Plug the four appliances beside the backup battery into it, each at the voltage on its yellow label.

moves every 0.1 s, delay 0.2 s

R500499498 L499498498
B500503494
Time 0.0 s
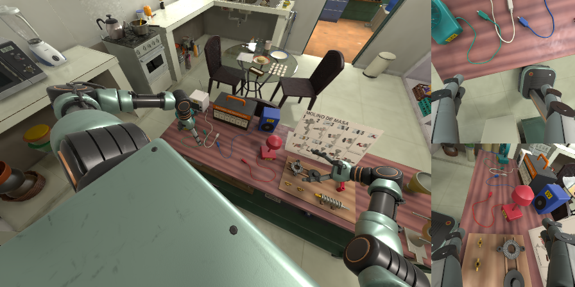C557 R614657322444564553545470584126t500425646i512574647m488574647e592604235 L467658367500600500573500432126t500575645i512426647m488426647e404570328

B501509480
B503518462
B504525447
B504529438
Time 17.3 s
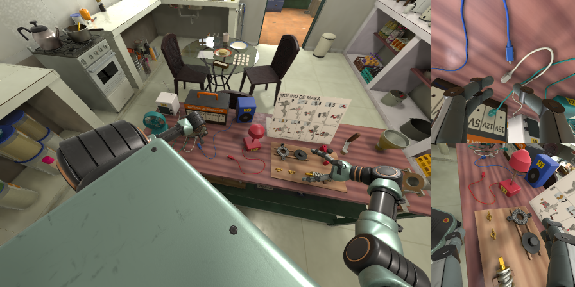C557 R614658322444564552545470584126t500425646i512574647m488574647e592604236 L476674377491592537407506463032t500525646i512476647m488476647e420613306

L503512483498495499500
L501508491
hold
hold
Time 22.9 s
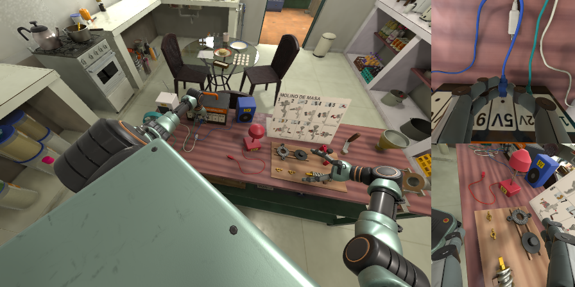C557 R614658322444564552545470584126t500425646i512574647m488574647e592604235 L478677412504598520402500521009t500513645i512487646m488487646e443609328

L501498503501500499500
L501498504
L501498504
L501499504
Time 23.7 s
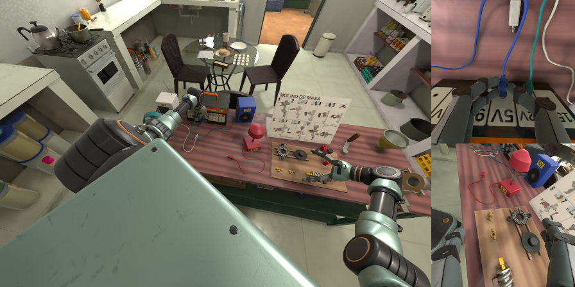C557 R614658322444564552545470584126t500425646i512574647m488574647e592604236 L479677415505598521402500521009t500513645i512487646m488487646e446608329

L502498507
L502498508
L502498508t500470483m500525487
hold
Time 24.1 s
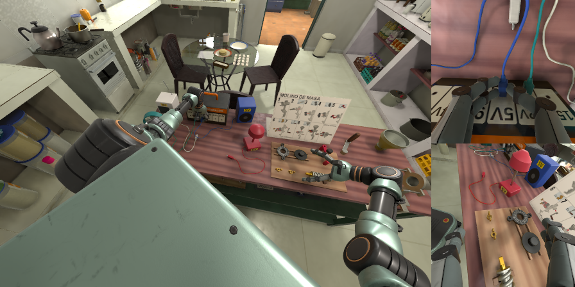C556 R614657322444564553545470584126t500425646i512574647m488574647e592604236 L479677417505598521402500521009t500513644i512487646m488487646e448607331

L501498505
hold
hold
L502498507
hold
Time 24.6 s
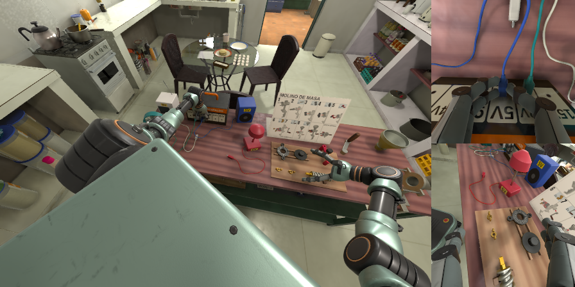C556 R614657323444564553545470584126t500425646i512574647m488574647e592604237 L480677418504598520402500521009t500513645i512487646m488487646e450607332

L501498503t500470482
L500498498
L500498497
hold
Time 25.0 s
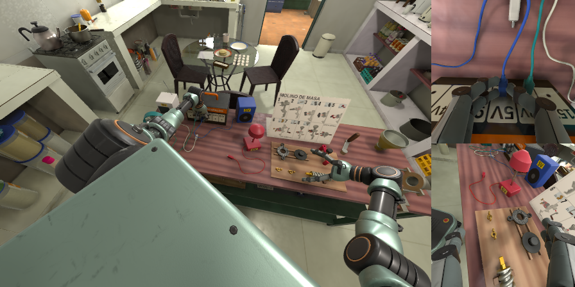C556 R614657323444564553545470584126t500425646i512574647m488574647e592604237 L480677417504598521402500521009t500513645i512487646m488487646e450607332

L500498498
hold
Lt500476487i500519491m500519491
Lt500492497i500507498m500507498
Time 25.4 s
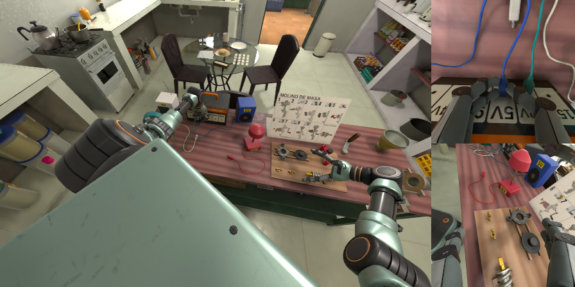C557 R614657322444564552545470584126t500425646i512574647m488574647e592604235 L479677416505598521402500521009t500513645i512487646m488487646e448608330

Lt500501500i500499500m500499500
L500498499t500502500i500498500m500498500
L500499499t500502500i500498500m500498500
hold
Li500499500
hold
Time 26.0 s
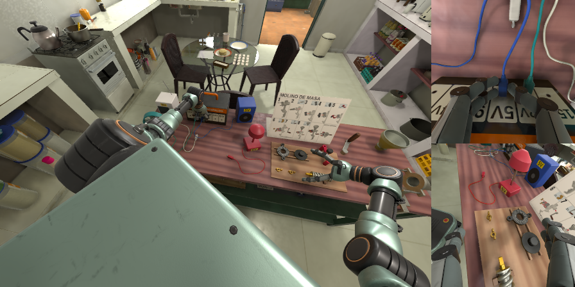C557 R614658322444564552545470584126t500425646i512574647m488574647e592604235 L479677416505598521402500521015t500516645i512484646m488485647e448608330

hold
L499491494t500507500i500493500m500492500
L497484487t500508500
L495480476503500501500i500494500
L493482465505500502500
L492488455508500503500
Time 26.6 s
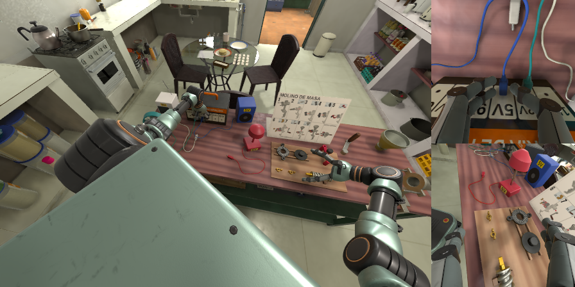C557 R614658322444564552545470584126t500425646i512574647m488574647e592604235 L479674414505598521402500521025t500522645i512479647m488479647e444608329

L492493449509499503500
L493498448509500502500
L493499448508500501500
L493503453505500501500
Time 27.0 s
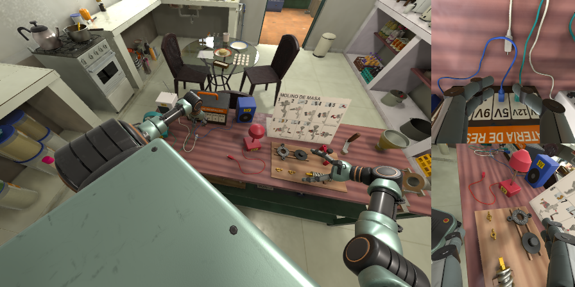C557 R614657322444564552545470584126t500425646i512574647m488574647e592604236 L476670398501595531402494520031t500525645i512476647m488477647e425608319

L493506459
L494512468499499500500
L496517477497500499500
L498519488497500499500
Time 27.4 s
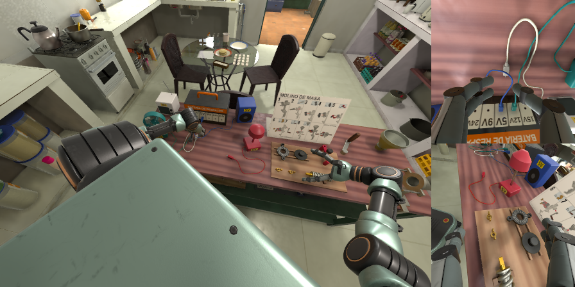C556 R614658322444564552545470584126t500425646i512574647m488574647e592604236 L473671380499592539402491519031t500525645i512476647m488477647e411603310

L499517495497500500500
L500509499
L500503499499500500500
hold
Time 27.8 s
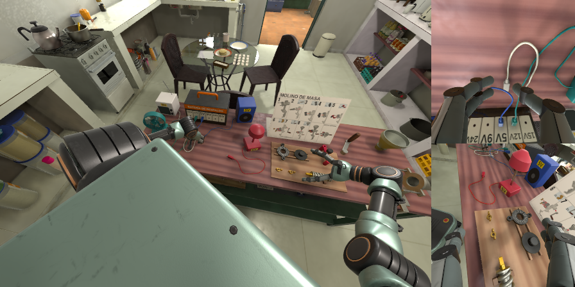C556 R614658322444564552545470584126t500425646i512574647m488574647e592604236 L472678374500593536402492519031t500525645i512476647m488477647e411606305

hold
L500507502498500499500t500498500i500503500m500502500
L500516504495500498500t500496499i500504499m500504499
L496519506493500498500t500498500i500502500m500502500
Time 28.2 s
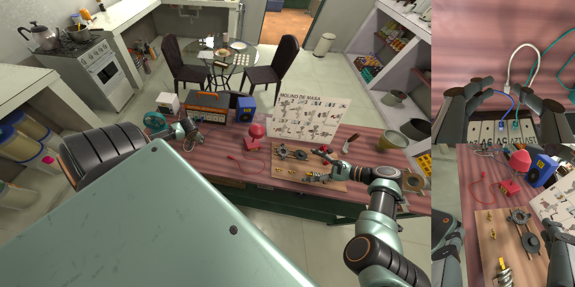C556 R614658322444564552545470584126t500425646i512574647m488574647e592604236 L472679374500594535402493519031t500525645i512476647m488477647e412607304

L493516507493500498500t500495499i500504499m500505499
L492510512494500498500t500501500i500499500m500500501
L494505516494500498500t500501500i500499500m500499500
L498501517496500499500t500502501
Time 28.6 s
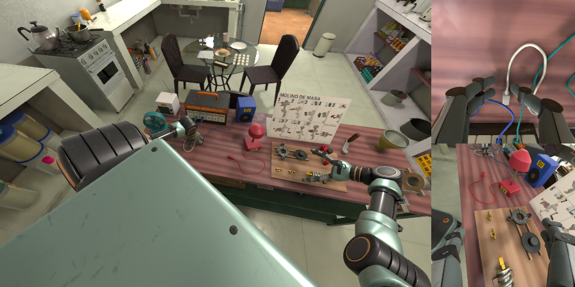C557 R614658322444564552545470584126t500425646i512574647m488574647e592604236 L470687377503597526402497519023t500520645i512480646m488480646e415609305

L502500517498500499500m500499500
L503500514
L503500511500500500500
L502501508
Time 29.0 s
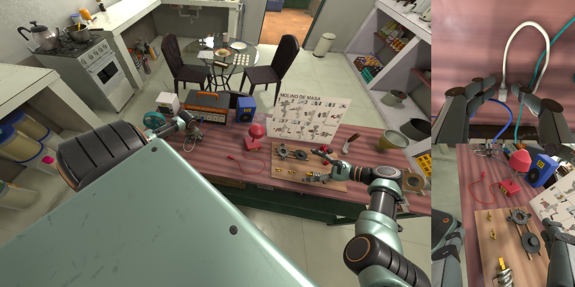C557 R614658322444564552545470584126t500425646i512574647m488574647e592604236 L470688384504598521402500520026t500522645i512479646m488479647e420610310

L501502506
L500501503
hold
Li500500501
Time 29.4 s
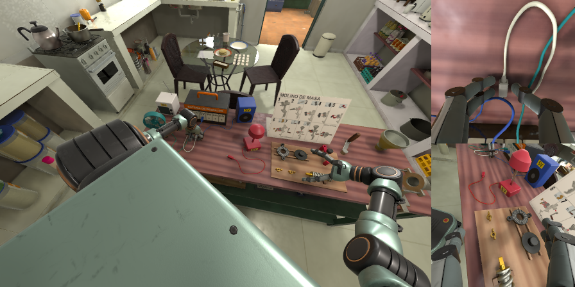C557 R614658322444564552545470584126t500425646i512574647m488574647e592604236 L470689388504598520402500520026t500522645i512479646m488479647e424611312

hold
Lt500496500i500503501m500504500
Lt500495500i500505500m500505500
Lt500495500i500505500m500505500
Lt500495500i500505500m500505500
Lt500495500i500505500m500505500
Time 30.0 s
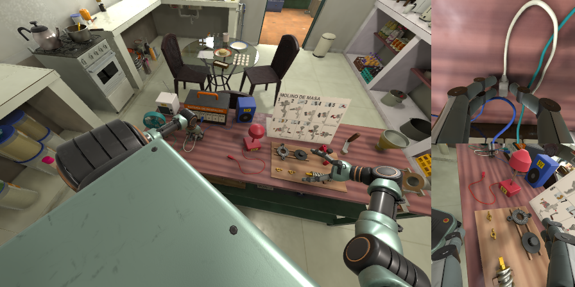C556 R614658322444564552545470584126t500425646i512574647m488574647e592604236 L471689388504598520402500520020t500519645i512482647m488482647e424612312

Lt500495500i500505500m500505500
Lt500500499i500502500m500501500
Lt500487494i500510496m500511496
Lt500475487i500520491m500520491
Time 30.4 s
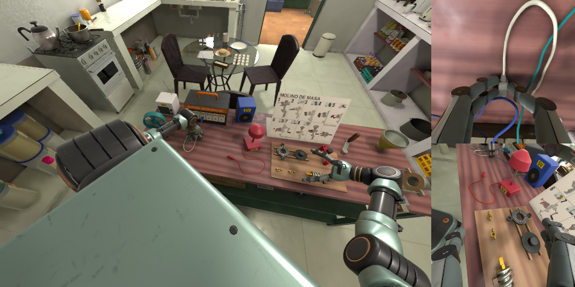C556 R614658322444564553545470584126t500425646i512574647m488574647e592604236 L471689388504598521402500520013t500515646i512485647m488486647e424612312

Lt500467481i500527487m500527486
Li500526487
hold
hold
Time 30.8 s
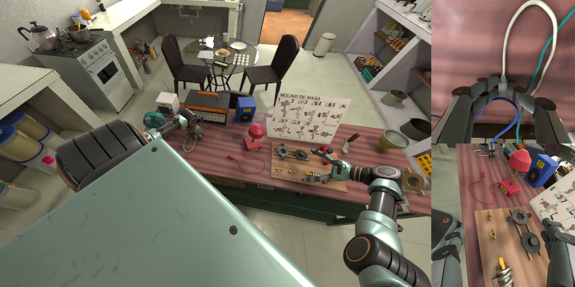C557 R614658322444564552545470584126t500425646i512574647m488574647e592604236 L471689388504598521402500520009t500513645i512486646m488487647e424612312

L498498489
L497497479
L495496470
L494496467t500474485i500522490m500522489
L494497467t500478488i500519492m500519491
L495495474
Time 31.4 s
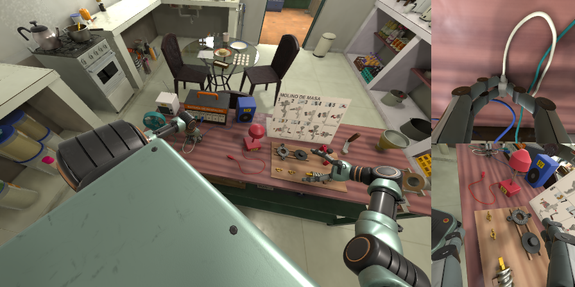C557 R614658322444564552545470584126t500425646i512574647m488574647e592604235 L469689381504598521402500520009t500513645i512486646m488487647e418610309

L497484484
L500473495
L508469511501500501500t500476487i500520491m500521490
L518470526504500501500t500477489i500519492m500519492
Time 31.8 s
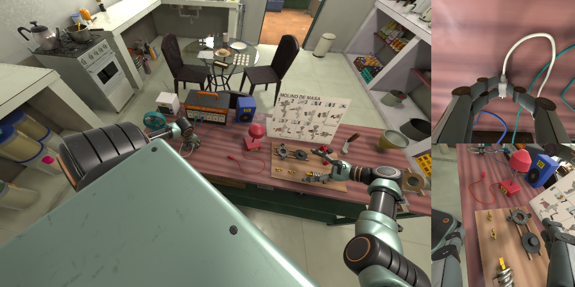C556 R614658322444564552545470584126t500425646i512574647m488574647e592604236 L468686371504598521402500519009t500513645i512486646m488487647e410604306

L526476538507500501500
L530485542508501502500
L530492542507501502500t500476487i500520491m500521490
L527495540506500502500t500473485i500523490m500523489
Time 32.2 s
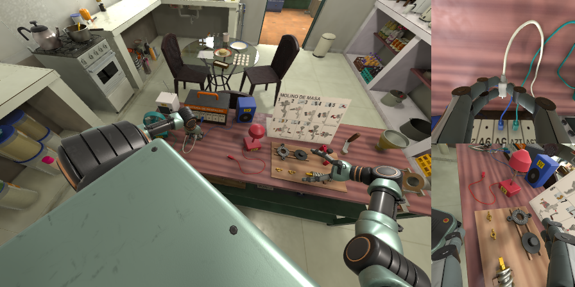C557 R615657322444564552545470584126t500425646i512574647m488574647e592604236 L474675380503597526402498520009t500513645i512486647m488487647e414604312

L522498537502500501500t500470482i500525488m500525487
L518501535498500500500t500469481i500526487m500527486
L513504530494500499500
L509507525493500498500
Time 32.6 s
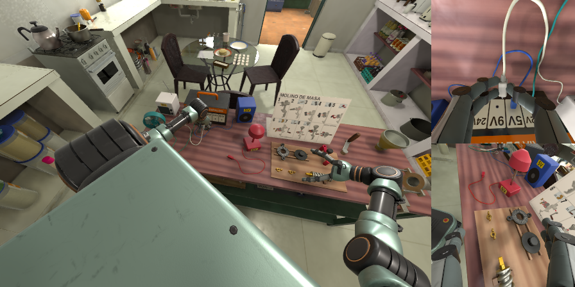C557 R614658322444564552545470584126t500425646i512574647m488574647e592604236 L485673397501595532402494520009t500513645i512486647m488487647e434614316

L505507518493500498500
L503506513495500498500t500474486i500522490m500523490
L501502507t500478489i500519492m500519492
hold
